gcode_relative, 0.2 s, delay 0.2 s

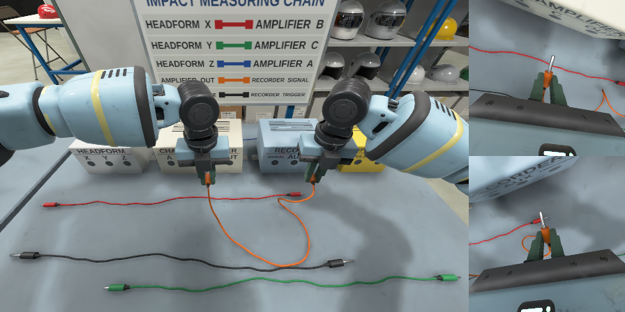R 528 -200 95, 0 1 -100, -9 -100 -1, 14. L 523 67 92, 0 0 -100, 8 -100 0, 14. Base. Head 0 44. Camera 212 0 469, 73 0 -69, 0 -100 0

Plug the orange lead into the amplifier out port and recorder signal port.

T1 G91 G1 X11.1 Y6.4 Z-6.5 A0.0 B0.0 C1.1 S0.5
T2 G91 G1 X11.6 Y-2.8 Z-6.9 A0.0 B0.1 C-1.1 S0.0
